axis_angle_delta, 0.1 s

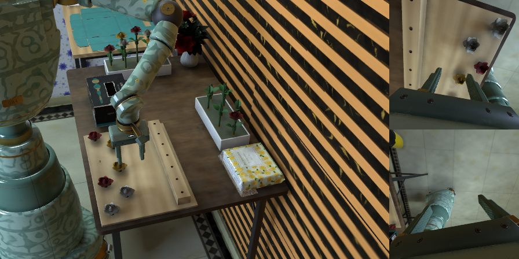R 368 -298 283, 0 0 -100, 0 -100 0, 110. L 386 255 98, -1 0 -100, -25 -97 0, 58. Base. Camera 1339 -184 1040, -64 45 -62, 55 83 4

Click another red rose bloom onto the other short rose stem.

right position: 0.0 0.0 -0.1
left position: -0.4 -5.0 -1.7; rotation: -0.96 -0.26 -0.06 0.2
base: 0.0 0.0 0.0
